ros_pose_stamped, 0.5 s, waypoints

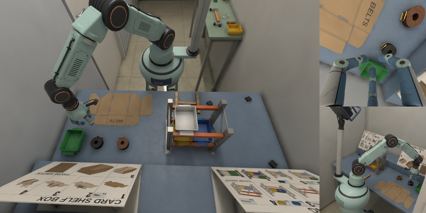R 415 -373 146, 1 1 -100, 100 -2 1, 32, tips 0 -24 147, 21 12 146, -21 12 146. Base. Camera 738 30 842, -52 -3 -86, -3 100 -2
pose: {position: {x: 0.4146, y: -0.3728, z: 0.1456}, orientation: {x: 0.714, y: 0.700, z: 0.007, w: 0.002}}
gripper: {position: 0.0319}
thumb: {thumb_x: 0.0000, thumb_y: -0.0242, thumb_z: 0.1465}
index: {index_x: 0.0208, index_y: 0.0117, index_z: 0.1461}
middle: {middle_x: -0.0207, middle_y: 0.0117, middle_z: 0.1465}
base: {forward: 0.0000, left: 0.0000, turn_left: 0.000}

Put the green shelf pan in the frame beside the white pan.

pose: {position: {x: 0.4260, y: -0.4887, z: 0.0762}, orientation: {x: 0.714, y: 0.700, z: 0.001, w: 0.002}}
gripper: {position: 0.0329}
thumb: {thumb_x: 0.0000, thumb_y: -0.0248, thumb_z: 0.1465}
index: {index_x: 0.0204, index_y: 0.0116, index_z: 0.1461}
middle: {middle_x: -0.0209, middle_y: 0.0116, middle_z: 0.1465}
